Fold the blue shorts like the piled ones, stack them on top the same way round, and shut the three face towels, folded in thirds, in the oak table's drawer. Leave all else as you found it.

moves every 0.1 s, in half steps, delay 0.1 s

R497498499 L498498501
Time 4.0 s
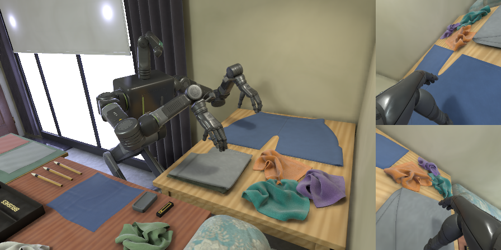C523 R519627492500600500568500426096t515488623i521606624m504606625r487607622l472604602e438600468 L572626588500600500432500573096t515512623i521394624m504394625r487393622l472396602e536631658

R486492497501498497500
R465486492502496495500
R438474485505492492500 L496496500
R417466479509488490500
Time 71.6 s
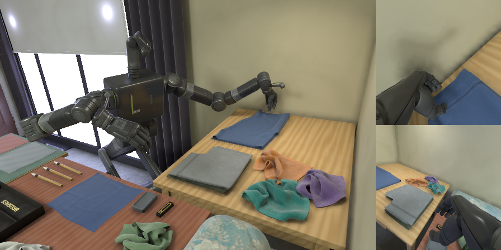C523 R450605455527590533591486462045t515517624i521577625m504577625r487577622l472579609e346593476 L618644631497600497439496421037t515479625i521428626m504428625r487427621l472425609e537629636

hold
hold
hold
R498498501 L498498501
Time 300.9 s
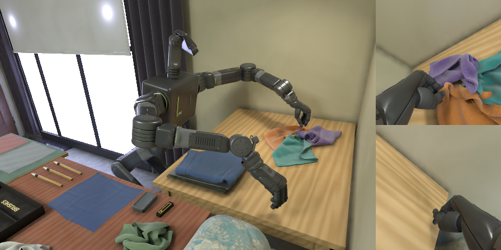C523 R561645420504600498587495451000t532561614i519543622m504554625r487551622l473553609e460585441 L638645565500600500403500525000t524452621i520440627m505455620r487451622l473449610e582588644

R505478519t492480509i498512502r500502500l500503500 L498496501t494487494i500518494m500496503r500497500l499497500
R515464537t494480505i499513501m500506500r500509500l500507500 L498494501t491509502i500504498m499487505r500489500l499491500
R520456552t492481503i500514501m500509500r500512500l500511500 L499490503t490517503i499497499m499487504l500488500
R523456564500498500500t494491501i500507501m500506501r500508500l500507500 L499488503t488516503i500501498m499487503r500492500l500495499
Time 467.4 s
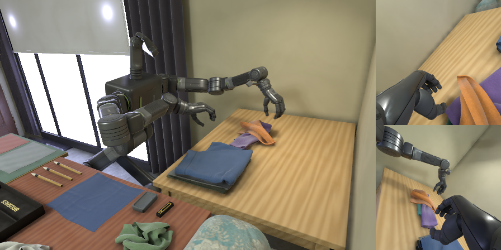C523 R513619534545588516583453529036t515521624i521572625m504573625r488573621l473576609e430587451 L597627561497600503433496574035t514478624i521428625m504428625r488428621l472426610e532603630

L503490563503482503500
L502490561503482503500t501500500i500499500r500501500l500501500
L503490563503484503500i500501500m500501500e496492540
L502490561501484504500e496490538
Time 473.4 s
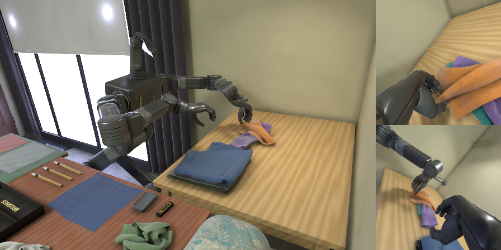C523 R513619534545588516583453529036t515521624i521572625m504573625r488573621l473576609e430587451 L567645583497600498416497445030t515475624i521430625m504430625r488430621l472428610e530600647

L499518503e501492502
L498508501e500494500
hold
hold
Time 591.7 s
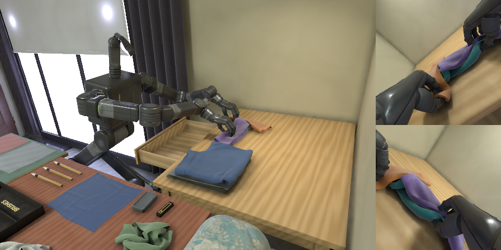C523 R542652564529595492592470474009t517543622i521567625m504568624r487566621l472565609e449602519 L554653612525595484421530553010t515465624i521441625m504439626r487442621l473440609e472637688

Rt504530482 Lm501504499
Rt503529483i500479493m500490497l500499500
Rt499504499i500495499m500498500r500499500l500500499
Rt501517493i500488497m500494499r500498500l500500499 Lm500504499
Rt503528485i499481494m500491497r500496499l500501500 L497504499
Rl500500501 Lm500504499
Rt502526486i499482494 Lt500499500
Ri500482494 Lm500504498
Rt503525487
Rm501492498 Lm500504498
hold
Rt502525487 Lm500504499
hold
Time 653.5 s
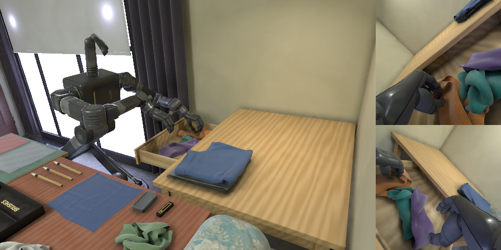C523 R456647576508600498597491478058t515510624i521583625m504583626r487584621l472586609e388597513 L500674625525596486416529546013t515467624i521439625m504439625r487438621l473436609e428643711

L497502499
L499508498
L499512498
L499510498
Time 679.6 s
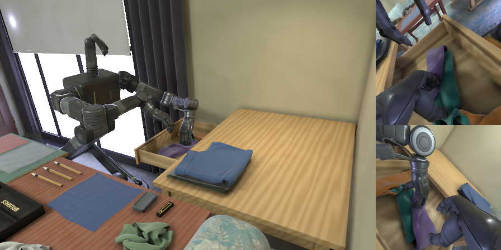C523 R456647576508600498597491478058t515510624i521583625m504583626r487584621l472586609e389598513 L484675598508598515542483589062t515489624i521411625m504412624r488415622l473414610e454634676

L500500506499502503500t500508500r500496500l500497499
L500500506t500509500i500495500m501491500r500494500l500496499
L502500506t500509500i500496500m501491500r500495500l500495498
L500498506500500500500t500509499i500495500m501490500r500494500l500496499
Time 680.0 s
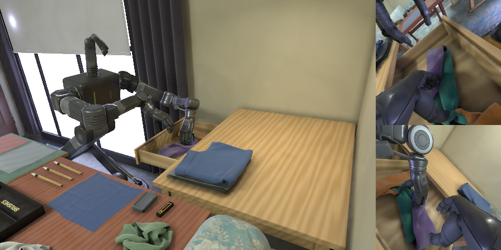C523 R456647576508600498597491478058t515510624i521583625m504583626r487584621l472586609e389598513 L484675599507599514543484589073t515496625i521407625m504408625r488410622l473410609e454634677

L500498506t500510499i500494500m500490500r500494499l500496498
L500500506t500509499m500490500r500494499l499494498
L502500506498500501500t500510498i500495499m500490499r500493499l499493497
L500500506r500497500
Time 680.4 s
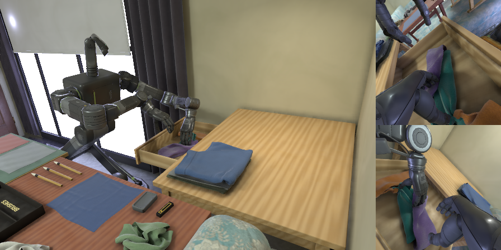C523 R456647576508600498597491478058t515510624i521583625m504583626r487584621l472586609e389598513 L485675600507599514543485589088t515504624i521401625m504401625r488403621l473407608e453634678

L501500508496500501500t500510498i500496499m500490499r500498501l500495497
L501500508496500501500t500510498i500500501
L504502509496500501500t500509498i500500501r500499500l500497498
L501502508t501510496i500500501m500493499r500497500l499495498
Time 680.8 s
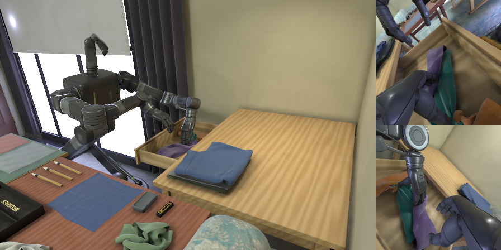C523 R456647576508600498597491478058t515510624i521583625m504583626r487584621l472586609e389598513 L485675601506599510543488590096t515509624i521397625m504395625r488398622l473402606e453634679

L501500508499500503500t501510496i500498499m500492499r500496500l499494497
L503500507499500503500t501512495i500497499m500491499r500494500l499494497
L504500509496500501500
Lm499495500
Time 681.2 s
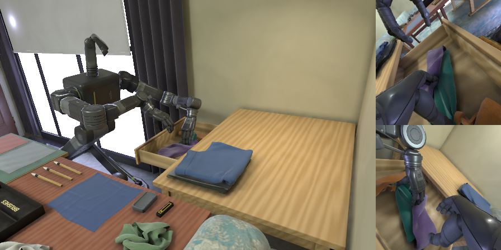C523 R456647576508600498597491478058t515510624i521583625m504583626r487584621l472586609e389598513 L486676603504600508543491590096t516514622i521397625m504390625r488392621l472396603e452634681

Lt501505498m499497500r500501500
Lt500502499i500499500m499499500r500502500
Lt500501500m499500500
Lt501500500m500501500
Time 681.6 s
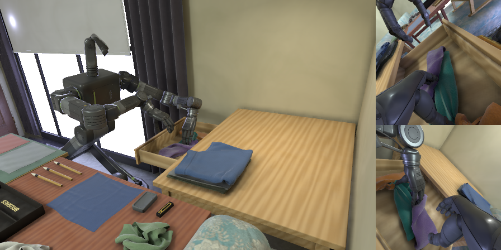C523 R456647576508600498597491478058t515510624i521583625m504583626r487584621l472586609e389597513 L486676603504600507543492590096t516515621i521395624m504389625r488393621l472395602e452635681

Lt501499500m500502500
Lt502499500i500498499m500502500
Lt501498500m500503500
Lt501497501m500504501
Lt501497501m500504501
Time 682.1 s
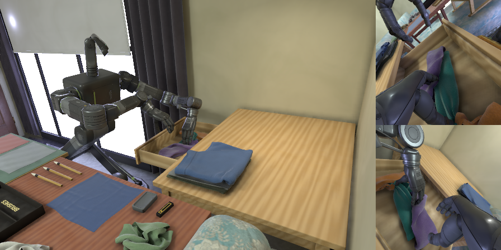C523 R456647576508600498597491478058t515510624i521583625m504583626r487584621l472586609e389598513 L486676603504600507543492590096t518512622i521397625m504390624r488393621l472395602e452634681

Lt501496501i501496498m500504501
Li501495498m500504501
L498500501t500498500m500504501
Li500494498m500504501
hold
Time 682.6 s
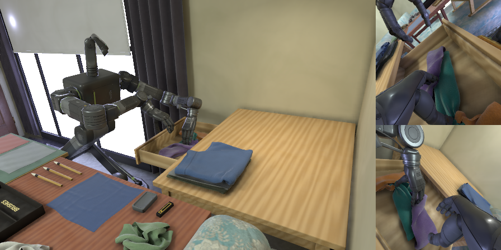C523 R456647576508600498597491478058t515510624i521583625m504583626r487584621l472586609e389598513 L486676603504600507543492590096t519508623i521396625m504393625r488393621l472395602e452635681

Li500495498
Lm500504501
hold
Li500499500
Lt499500500i500501500
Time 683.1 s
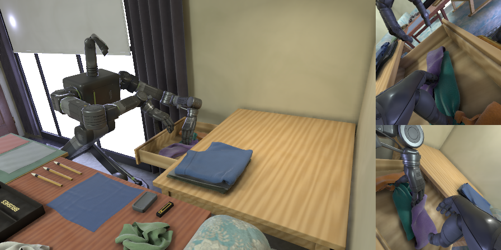C523 R456647576508600498597491478058t515510624i521583625m504583626r487584621l472586609e389598513 L486676603504600507543492590096t519508623i521392623m504393626r488393621l472395602e452635681

hold
hold
Lt499500500i500501501m500503500
hold
L498498501t498500500
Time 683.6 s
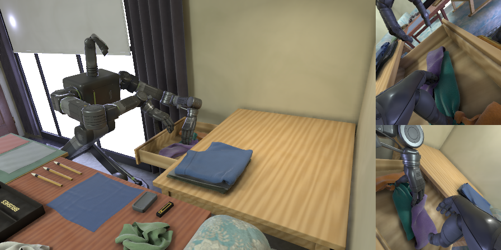C523 R456647576508600498597491478058t515510624i521583625m504583626r487584621l472586609e389598513 L486676603504600507543492590096t518508623i521393624m504394626r488393621l472395602e452635681

L498490501502500499500
L499482503
L501472502504500499500m501502500
L501466502t499498502i500503501m501506500r500504500l500503502
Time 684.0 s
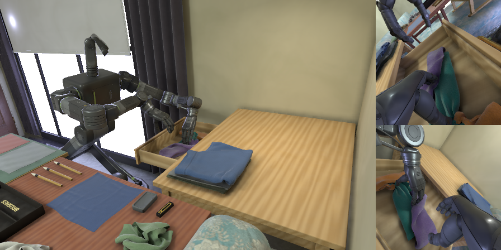C523 R456647576508600498597491478058t515510624i521583625m504583626r487584621l472586609e389598513 L486674604504600508543491590096t516508623i521394624m504396625r488393621l472395602e453634681

L500466500502494499500t499501501i500501500m500501500r500502500l500501501
L497468499500488500500t499500501i500503501m500501500r500504500l500503501
L499472498496482500500r500502500
L500472496494480500500t499497501i500505501m500503500r500503500l500502501
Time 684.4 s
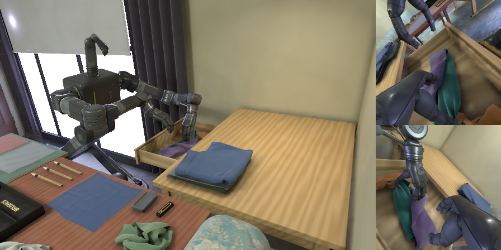C523 R456647576508600498597491478058t515510624i521583625m504583626r487584621l472586609e389597513 L486669604504600509540490591096t516508624i521396625m504398625r488396621l472398604e453632682

L500476494494476500500t499494501i500503501m500501500r500506500l500502501
L498478490494476502500t500486502i500506501m500503500
L498480490494476502500t500497500i500503500m500504500l499500500
L498480490494476502500t500499499i500502499m500505500r500504500l499502501
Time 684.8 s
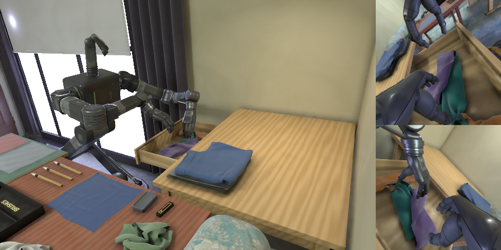C523 R456647576508600498597491478058t515510624i521583625m504583626r487584621l472586609e389597513 L487664603502600505524495597082t515499626i521403627m504401625r488403621l473404606e453632685

L498482490494476500500i500500499m500505500
L498484490494476500500t500499499i500502499m500505500r500505500l500503501
L499486492494476500500t500497500i500504500m500504500l500502501
L497488493494476500500t500495500i500505500m500505500r500504500l500503501
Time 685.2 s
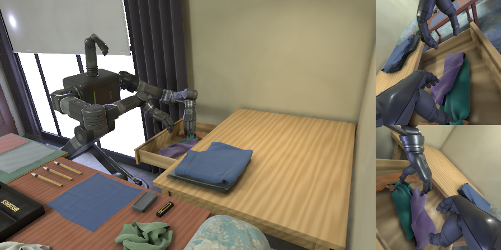C523 R456647576508600498597491478058t515510624i521583625m504583626r487584621l472586609e389597513 L487662601501600502510498599079t515500624i521405625m504407625r488407621l472406608e452633686

L497490493494476500500t500498500i500502500m499500500
L495490491493476498500t500489500i500506500m500503500r500504500l500503501
L495490493493476498500t500499500i500502500m500502500
L495490493495476498500t500497500i500505500m500505500r500504500l500503500
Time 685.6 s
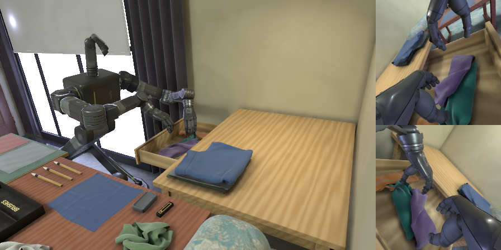C523 R456647576508600498597491478058t515510624i521583625m504583626r487584621l472586609e389598513 L487660599501600497492503600066t515492625i521411625m504411625r488412621l472410609e450634689

L495492493495476498500t500497500i500502500m500501500
L495494491495476498500t501485499i500507500m500503500r500503500l500503500
L495494493493476498500t500498500i500504500m500504500l500502500
L495496493494478500500t500494500i500505500r500503500l500503500
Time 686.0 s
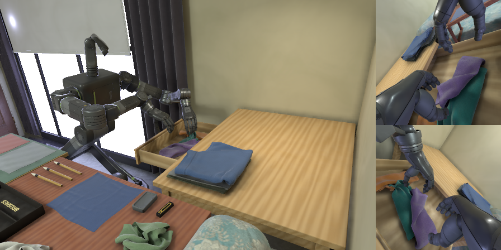C523 R456647576508600498597491478058t515510624i521583625m504583626r487584621l472586609e389598513 L486659598502600494478507597058t515487624i521415625m504413625r488415621l473413609e449635691

L496496495496480500500t499504500i500501500m500504500
L496496495497484499500m500502500
L497496497497492499500e500498504
hold
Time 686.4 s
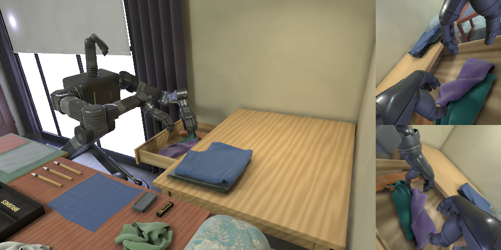C523 R456647576508600498597491478058t515510624i521583625m504583626r487584621l472586609e389598513 L486658597504600491464510593053t515487624i521419625m504418625r488418621l473416609e447637692

Lt500501500
hold
L497498499
hold
R497498499t500501500i500499500l500499500 Li500501500m500501500
R502508495501502502500 L499502496504500500500
R508518488501504504500t500502500i500498500m500498500r500498500l500499500 L498506494507500502500r500501500l500501500
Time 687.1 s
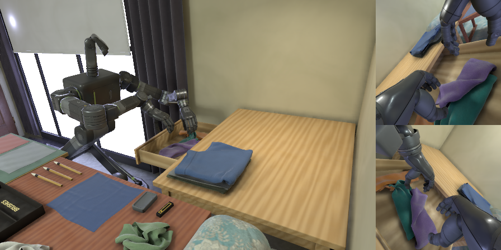C523 R456647576508600498597491478058t515510624i521583625m504583626r487584621l472585609e389598513 L486658597504599490464510593054t515488624i521419625m504419625r488418621l473416609e447636692

R515532479503508507500t500505500i500497500 L498512490512502504500t500499500m500501500
R520540475504508509500t500502500i500498500m500498499r500498500l500499500 L499514487513504506500t500498500i500501500r500502500l500502500
R522544474504510509500t500504500i500498500m500498499r500498500l500498500 L501516487515504505500t500495500i500503500m500501500
R522544474504510509500t500501500m500498500r500498500 L501518487515504505500t500498500i500502500m500502500r499502500
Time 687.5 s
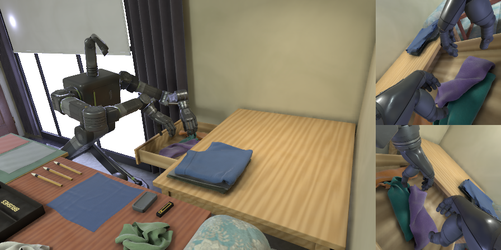C523 R459652573504600499597496474052t515514624i521580625m504581625r487582621l473584610e389600513 L486661595501600497465503594052t515487624i521420625m504420625r488419621l473417609e449636688

R522544474504510509500t500504500i500498500m500499500l500498500 L499516487515504505500t500495500i500503500
R523546472502510512500t500501500m500498500r500498500l500499500 L499516486515504505500t500501500i500501500m500501500r500502500l500501500
R523546472502510512500t500504500i500498500m500499500l500498500 L499516486517504504500t500501500m500501500r500501500
R521544472504510509500t500508499i500495500m500497500r500498500 L501516485517504504500t500501500m500501500r500501500l500502500
